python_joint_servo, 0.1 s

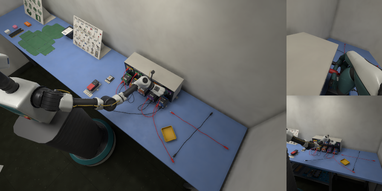R joints 29 39 46 -25 -63 109, 441 -743 122, 27 -39 -88, -35 -89 28, 0, tips 17 35 106, 18 56 109, 6 45 62, -10 43 56, -22 42 51. Torso joints 442. Base. Camera -202 -785 1207, 46 16 -87, 29 -96 -3
arm.servo_j([0.507, 0.675, 0.795, -0.430, -1.106, 1.899])
arm.gripper.move(0.000)
arm.move_thumb(0.017, 0.035, 0.106)
arm.move_index(0.018, 0.056, 0.109)
arm.move_middle(0.006, 0.045, 0.062)
arm.move_ring(-0.010, 0.043, 0.056)
arm.move_little(-0.022, 0.042, 0.051)
torso.move(0.442)
base.move(0.000, 0.000, 0.000)

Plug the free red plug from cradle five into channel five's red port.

arm.servo_j([0.572, 0.658, 0.710, -0.471, -1.061, 1.902])
arm.move_thumb(0.021, 0.058, 0.090)
arm.move_index(0.024, 0.033, 0.091)
